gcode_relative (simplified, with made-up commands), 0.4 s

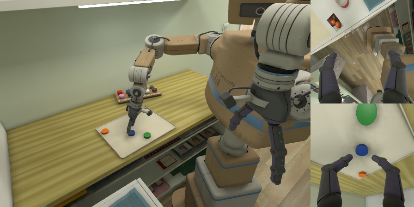R 475 -185 48, 24 -9 -97, 35 94 0, 48, tips 0 -32 146, 0 32 147. L 224 343 369, 0 0 -100, 0 -100 0, 126, tips 0 75 146, 0 -74 147. Base. Camera 465 595 661, -13 -84 -52, -98 17 -3

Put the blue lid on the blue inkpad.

T1 G91 G1 X-0.6 Y0.0 Z-4.4 A-0.1 B0.2 C0.0 S48.0
